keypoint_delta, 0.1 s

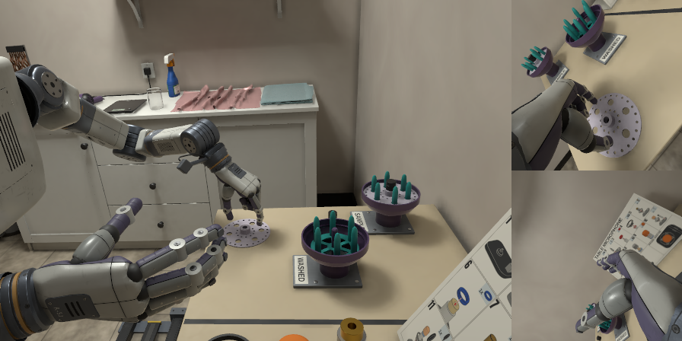R -108 220 360, 54 -15 83, 84 6 -54, 96, tips 15 -12 123, 21 106 124, 4 106 125, -13 107 122, -28 104 102. L -62 500 816, 1 100 2, -91 0 42, 42, tips 15 -7 125, 15 -86 125, 6 -43 74, -10 -40 66, -22 -39 60. Camera 543, -3 42 91, 100 7 0

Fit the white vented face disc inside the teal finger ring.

R500500500 L500502500509500496491500504t500489500i500511500r500500500l500500500
